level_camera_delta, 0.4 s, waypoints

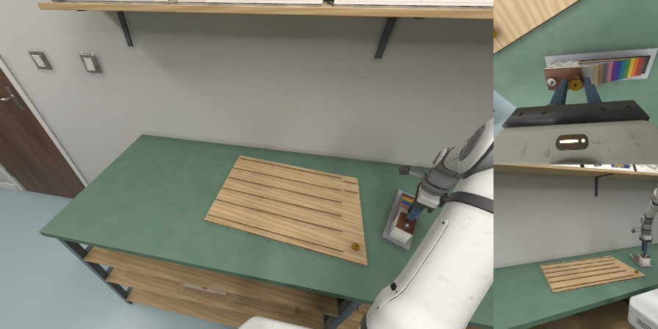R 568 599 448, 0 100 0, 61 0 79, 33. Base. Camera 698, 0 65 76, 100 0 0

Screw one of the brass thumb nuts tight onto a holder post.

R500500499501405500500
